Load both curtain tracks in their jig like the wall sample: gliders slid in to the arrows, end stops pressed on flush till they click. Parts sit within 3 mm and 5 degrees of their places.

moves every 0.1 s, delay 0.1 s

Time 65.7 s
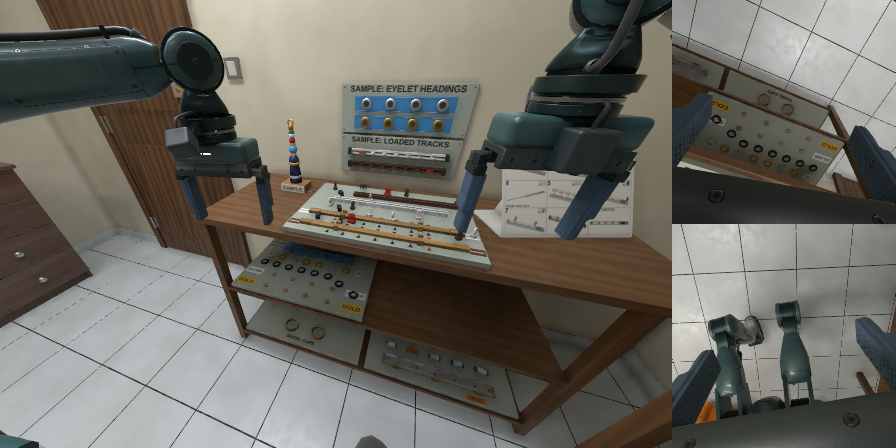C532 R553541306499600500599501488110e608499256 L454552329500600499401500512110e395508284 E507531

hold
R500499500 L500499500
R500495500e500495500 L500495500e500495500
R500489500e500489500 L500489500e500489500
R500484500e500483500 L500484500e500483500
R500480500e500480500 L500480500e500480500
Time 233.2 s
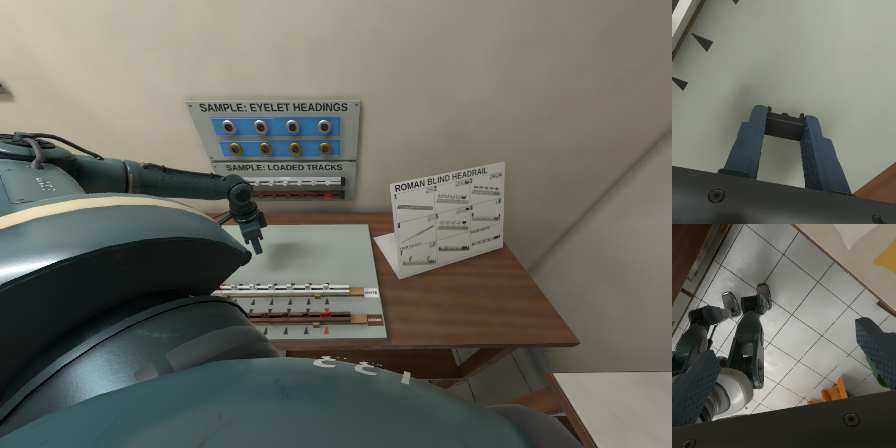C544 R601536219500600500577500437110e608515153 L442635357500600500459500591028e397541313 E540543

L551500479500511500500
L551500479499511500500
L551500479499511500500
L551500479500512500500
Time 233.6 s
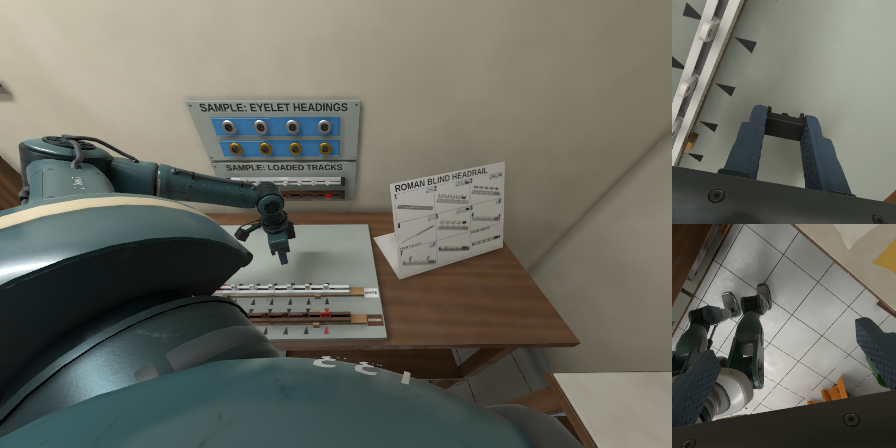C544 R601536219500600500577500437110e608515153 L464635348500600499474500597028e405546322 E540543

L551500478500512500500e531513524
L550500478500511499500e536511524
L551500479500509499500
L550501479500507500500
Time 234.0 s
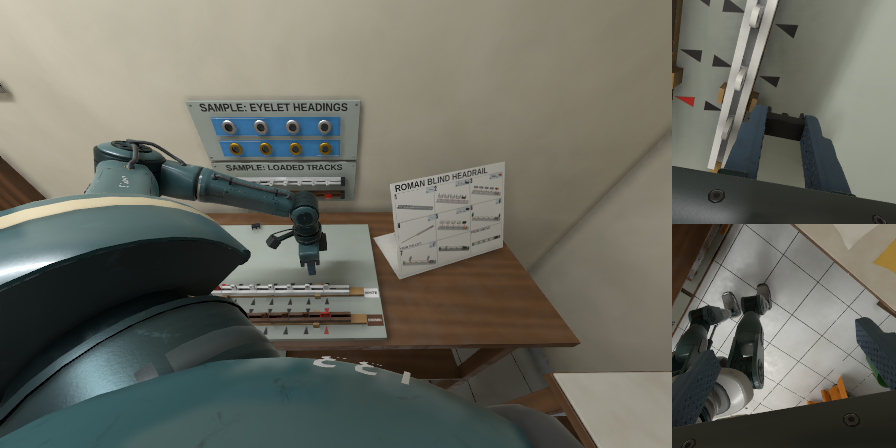C544 R601536219500600500577500437110e608515153 L485635339500600500491500600028e419551332 E540543

L545506480500505500500
L537511483500503500500
L524514490
L512514496
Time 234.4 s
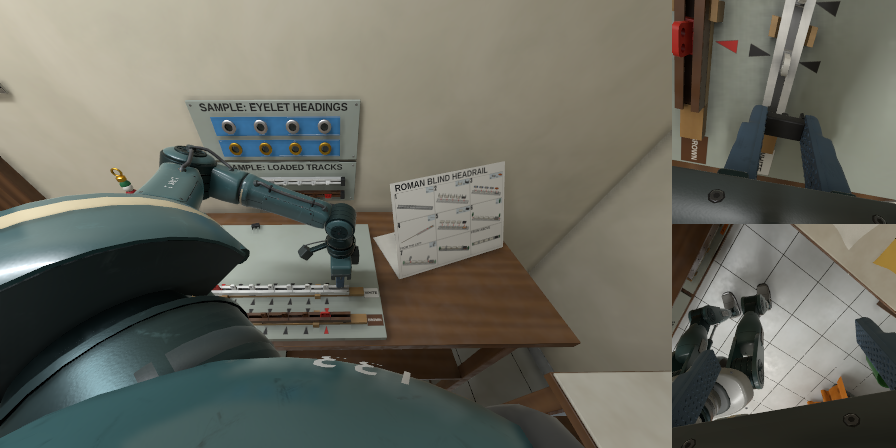C544 R601536219500600500577500437110e608515153 L503638331499600500497500600028e434557338 E540543

L504510499
hold
hold
hold
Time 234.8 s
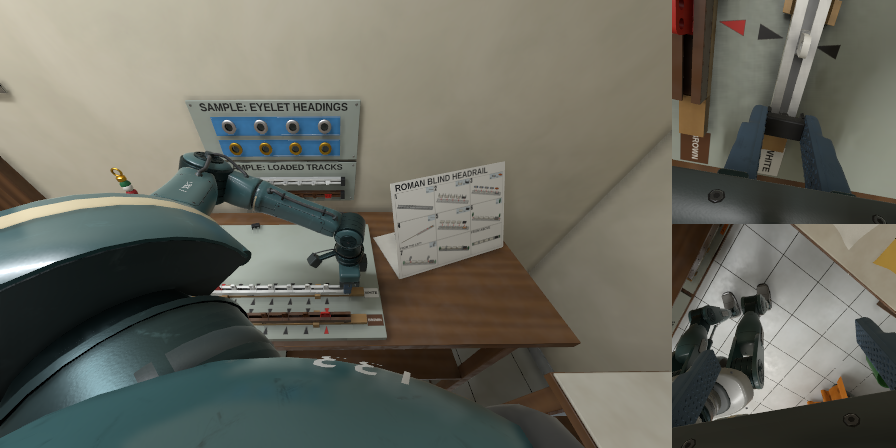C544 R601536219500600500577500437110e608515153 L505641331500600500497500600028e436558338 E540543

L499500500
L499501500500501500500
L499503500
L500505500
L500506500
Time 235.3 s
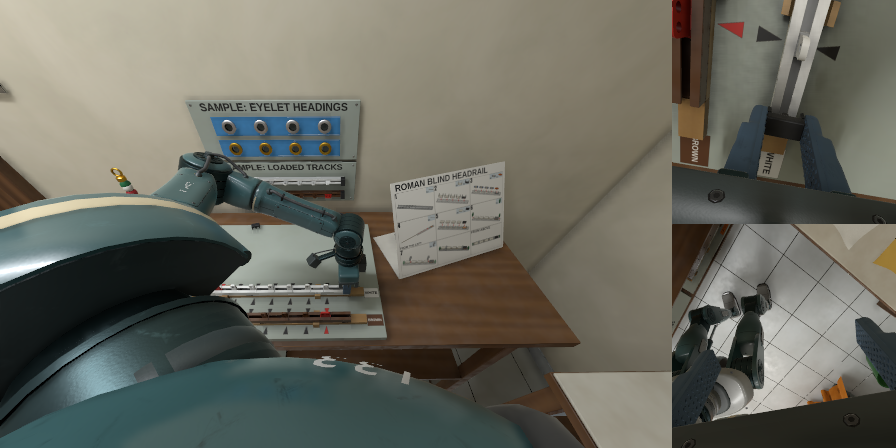C544 R601536219500600500577500437110e608515153 L505642331500600500498500600028e436559338 E540543

L500506500
L500506500
L500506499
L500505500
